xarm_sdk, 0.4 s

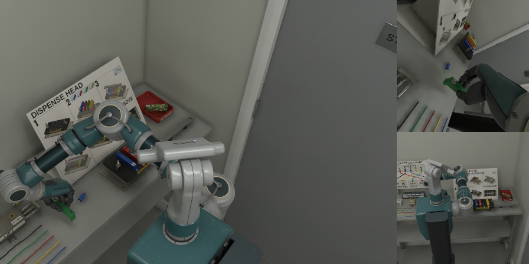R 485 -23 105, -27 -4 -96, -3 -100 5, 10, tips 16 34 124, 24 59 125, 7 59 125, -10 42 56, -22 41 51. Base. Camera -190 478 1331, 31 -61 -73, -82 -56 12
arm.set_servo_cartesian([485.5, -23.2, 105.3, 177.0, 15.7, -2.6])
arm.set_gripper_position(90)
arm.move_thumb(15.6, 34.1, 124.0)
arm.move_index(23.9, 59.3, 125.2)
arm.move_middle(6.8, 59.2, 125.1)
arm.move_ring(-9.8, 42.3, 56.5)
arm.move_little(-21.7, 41.4, 51.2)
base.move(0.0, 0.0, 0.0)

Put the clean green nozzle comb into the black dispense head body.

arm.set_servo_cartesian([484.4, -28.9, 111.0, 176.6, 15.6, 0.8])
arm.set_gripper_position(0)
arm.move_thumb(18.2, 61.0, 112.5)
arm.move_index(21.5, 46.4, 120.4)
arm.move_middle(5.6, 45.7, 118.9)
arm.move_ring(-10.0, 42.1, 56.6)
arm.move_little(-21.4, 41.4, 51.2)
base.move(0.1, -0.1, 0.0)
